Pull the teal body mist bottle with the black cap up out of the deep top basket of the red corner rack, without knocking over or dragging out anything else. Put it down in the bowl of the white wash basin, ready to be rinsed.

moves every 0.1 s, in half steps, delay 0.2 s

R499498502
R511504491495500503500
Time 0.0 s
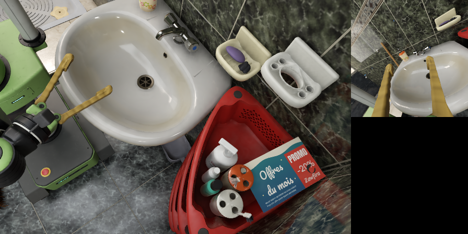C566 R462629334547518586579536450096e371518345

R529514472486502504494
R544518458477504507500
R548518453468506508489
R548516451465506509500
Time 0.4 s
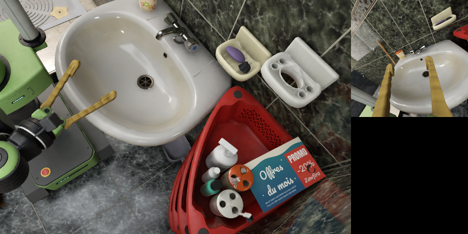C566 R469632327548530583577532444089e372518344

R551514448463508509486
R551512448463508509500
R549508449463508511486
R552506446463508511500
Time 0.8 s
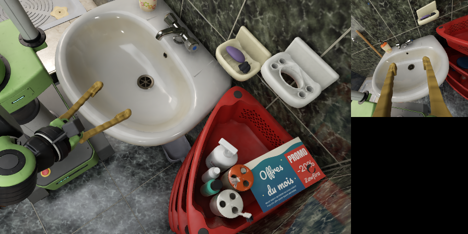C566 R479635317548551572573523435072e370517348

R552504446463508509486
R550504445463508509500
R550502445463508509478
R555500443468508508500
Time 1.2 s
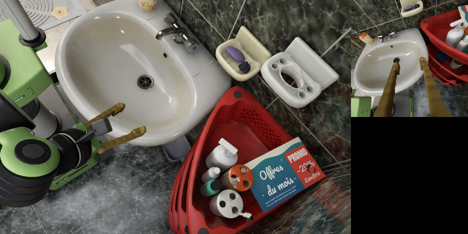C566 R491637303545574551568509427052e370517350

R562498435475506504500
R571496429484504503500
R573494428
R575496428
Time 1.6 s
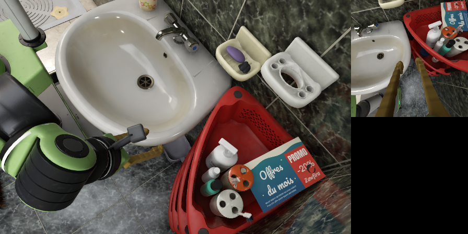C566 R503637290543582538565501424036e377519345

R577498429
R577500433
R576504439
R567510451
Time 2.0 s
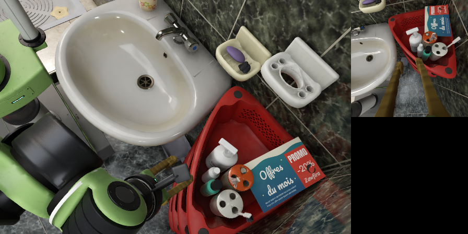C566 R520637274543582538565501424036e391525333

R553516467
R533512484
hold
R502498501
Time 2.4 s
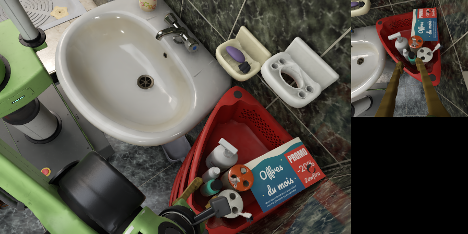C566 R532640266543582537565500424036e401531325

R499496502
hold
hold
hold
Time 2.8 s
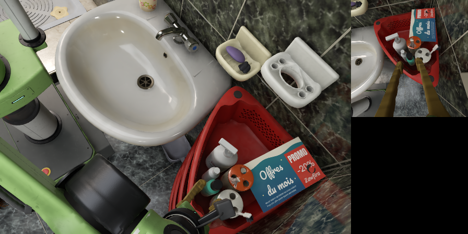C566 R532640266543582537565500424036e401531325

R497494503
hold
hold
hold
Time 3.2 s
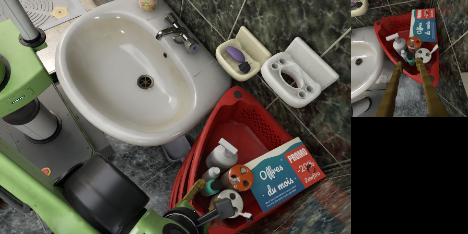C566 R532639266543582537565500424036e401531326

R508510509
R518524515
R525534519
R525536521
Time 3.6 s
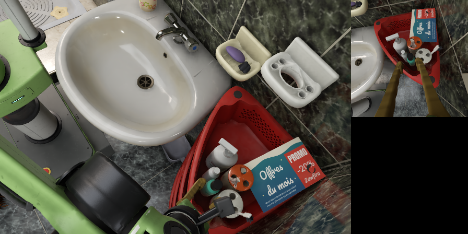C566 R535643268543582537565500424036e403532325

R523538520
R519534519
R514526515
R509516511
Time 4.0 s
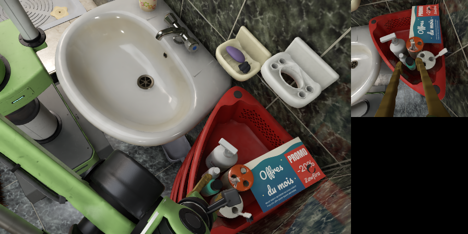C566 R539650271543582537565500424036e408535324

R503506505
R501500503
R500498500500500500482
hold
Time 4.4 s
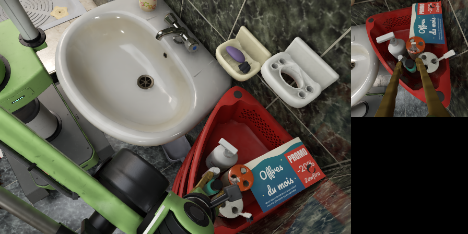C566 R541653273543582537565500424036e409536324

hold
hold
hold
hold
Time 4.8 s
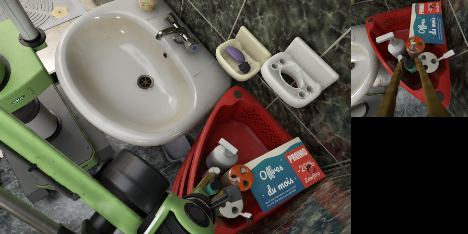C566 R541653272543582537565500424024e409536324

hold
R499498502500500500494
hold
hold
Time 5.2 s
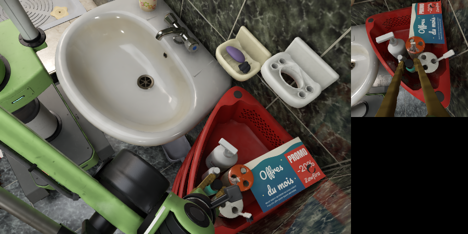C566 R541653272543582537565500424023e409536324

hold
hold
hold
hold
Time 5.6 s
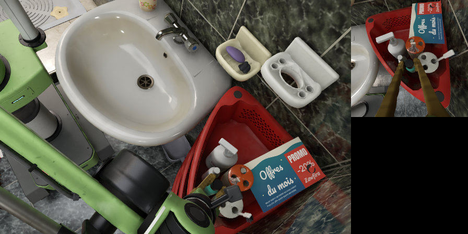C566 R541653272543582537565500424023e409536324

hold
hold
R499484502
R499466502
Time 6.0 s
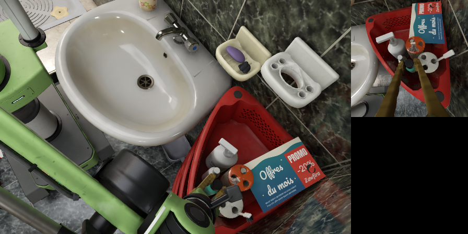C566 R541653272543582537565500424023e409536324

R499446502
R499432502
R497420501
R497412501
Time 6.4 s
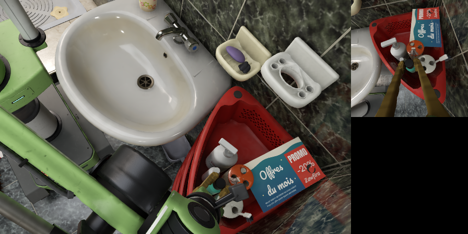C566 R541643272543582537565500424023e406533326

R499412502
R499418502
R499432502
R499446502
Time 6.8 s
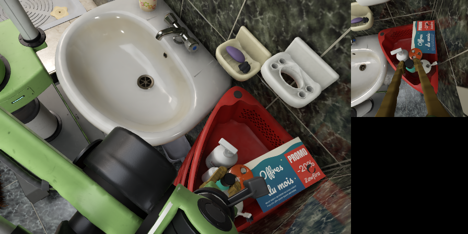C566 R541625272543582537565500424023e401530330

R499468502
hold
hold
hold
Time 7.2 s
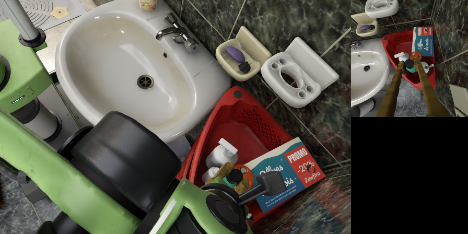C566 R541618272543582537565500424023e399529331

R480492516
R459488533
R445488551
R440496564500502500500
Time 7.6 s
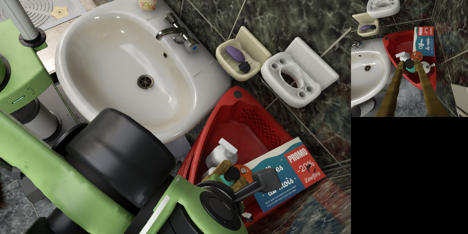C566 R535617277544582537565500424023e395526334

R436504576499506502500
R436512584497510503500
R441518586496514505500
R443522588496516505500
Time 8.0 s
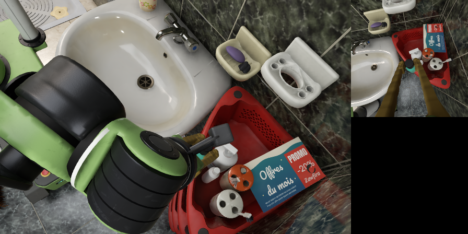C566 R524619291545583534561499421023e381520345

R445526589496516505500
R447528588497516503500
R448530586497516503500
R448534586497516503500
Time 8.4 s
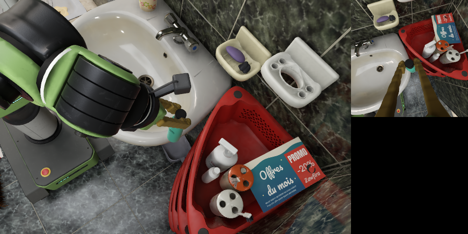C566 R511626312546585524549498413023e366516357

R452538585496516505500
R454542586498516506500
R454544586499516504500
R453546583497514503500
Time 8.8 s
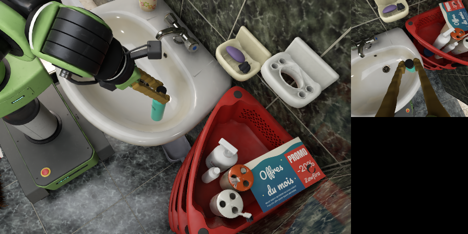C566 R501635330546587516538497407023e353515364

R455550582497514503500
R458554581499512504500
R459558579499508504500
R461562578
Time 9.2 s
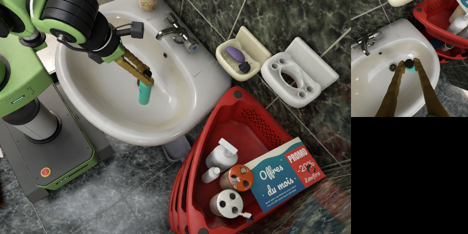C566 R492647347546588509528495404023e345516365

R463566572
R466568564
R472562552
R478554539501500503500
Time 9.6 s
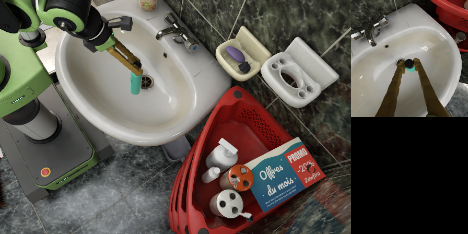C566 R484662362546588508527494404023e349515364

R485540526
R490528518
R495514509
hold
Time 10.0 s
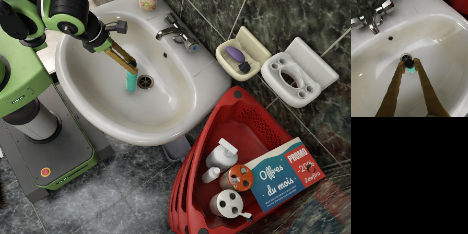C566 R482671367546589508527495404023e358515364

hold
hold
R499498504
R499500504
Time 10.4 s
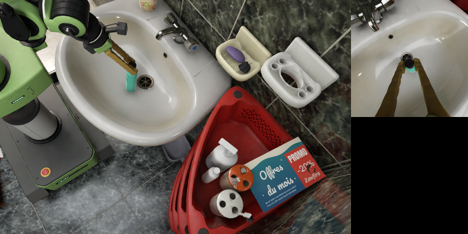C566 R482671367545589509527495404023e359516364

R499504504
R499506502
R499506502
R497506501
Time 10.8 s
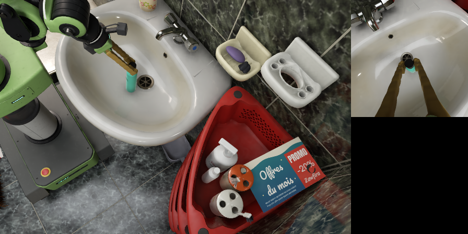C566 R482672367546589509527495404023e361516364

R497506503
R499498502
hold
hold
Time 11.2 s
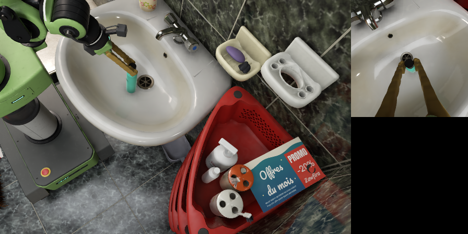C566 R482672367546589509527495404023e362516364

hold
hold
hold
R499498504500500500522
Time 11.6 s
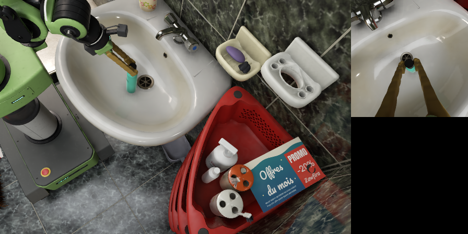C566 R482672367545589509527495404023e362516364

hold
hold
hold
hold
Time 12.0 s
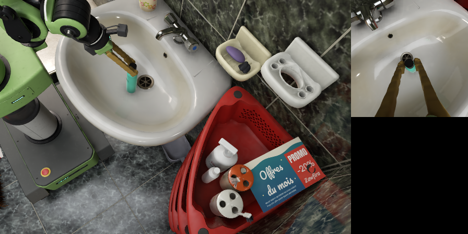C566 R482672367545589509527495404034e362516364

hold
R495494503
R487478500
R477458499500500500514
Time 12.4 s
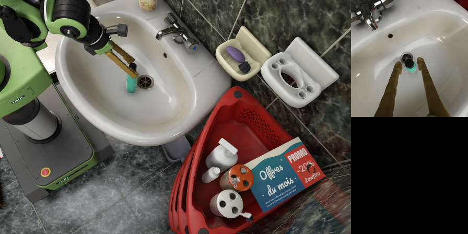C566 R482672367545589509527495404045e361516364

R468440495
R461430495500500500527
R460424495
R460424495
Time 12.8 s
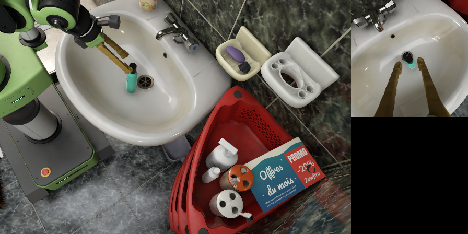C566 R474658365545589509528496404054e340516363

R463432496
R469444498
R481468500
R490488503499500497500
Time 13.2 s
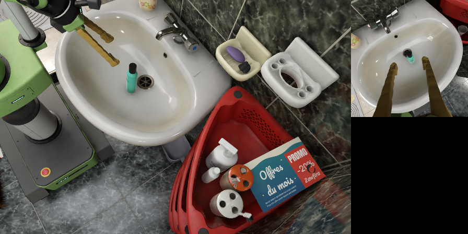C566 R468646364545589509527496404072e315521364

hold
R501498504
hold
hold
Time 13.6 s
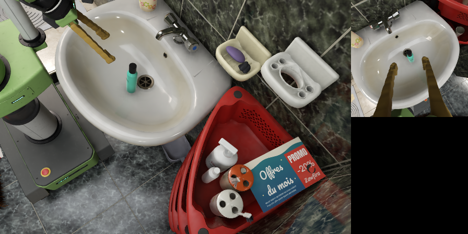C566 R467645364546589508527495404072e312522364

hold
hold
hold
hold
